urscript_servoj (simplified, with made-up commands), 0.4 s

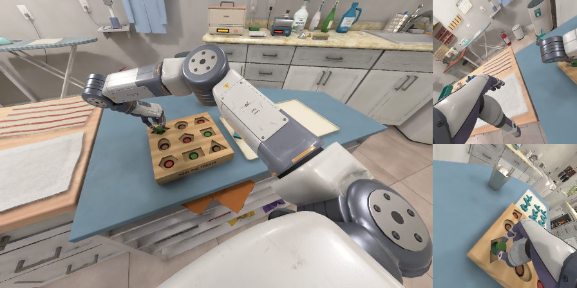R joints 105 0 -116 56 -88 108 -41, 632 -86 1006, 0 -4 -100, 1 -100 4, 10, tips 15 30 124, 15 66 125, 6 45 62, -10 42 56, -22 42 51. L joints 131 51 -95 103 -88 88 -127, 524 219 1253, 0 0 -100, -100 0 0, 96, tips 15 12 123, 21 -106 124, 4 -106 125, -13 -107 122, -28 -104 102. Torso joints 680. Base. Camera 117 -42 1391, 58 -37 -73, -53 -84 0
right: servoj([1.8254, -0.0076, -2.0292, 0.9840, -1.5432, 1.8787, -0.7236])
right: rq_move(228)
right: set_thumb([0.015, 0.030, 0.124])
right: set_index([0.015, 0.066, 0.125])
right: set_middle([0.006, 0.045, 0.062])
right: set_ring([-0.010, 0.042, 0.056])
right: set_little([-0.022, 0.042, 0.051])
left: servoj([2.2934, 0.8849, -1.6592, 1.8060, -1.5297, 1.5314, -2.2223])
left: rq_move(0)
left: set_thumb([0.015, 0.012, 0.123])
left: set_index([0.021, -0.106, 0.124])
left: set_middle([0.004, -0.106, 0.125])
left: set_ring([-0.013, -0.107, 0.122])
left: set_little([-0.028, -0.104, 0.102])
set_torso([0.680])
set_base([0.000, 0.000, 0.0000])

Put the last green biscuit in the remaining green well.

right: servoj([1.8030, -0.0084, -2.0366, 0.9874, -1.5517, 1.8614, -0.7095])
right: rq_move(255)
right: set_thumb([0.015, 0.031, 0.124])
right: set_index([0.015, 0.065, 0.125])
right: set_middle([0.006, 0.045, 0.063])
right: set_ring([-0.011, 0.042, 0.057])
right: set_little([-0.021, 0.042, 0.051])
set_base([0.000, 0.000, -0.0004])
